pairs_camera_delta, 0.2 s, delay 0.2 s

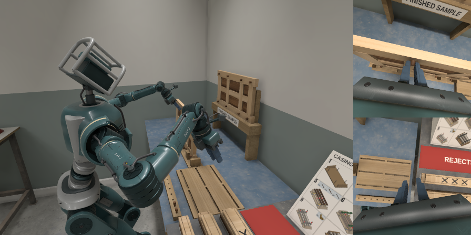R 149 152 753, 45 81 38, 49 13 -86, 22. L 19 -67 1440, 63 68 37, 21 31 -93, 12. Base. Camera 692, -3 -94 -33

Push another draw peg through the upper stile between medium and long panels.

R: position x=+1 y=+0 z=+0 | L: position x=-10 y=+1 z=-2 rotation rx=+0.1 ry=+0.1 rz=-0.5 grip=-12 | base forward=+0 left=+0 turn_left=+0.0
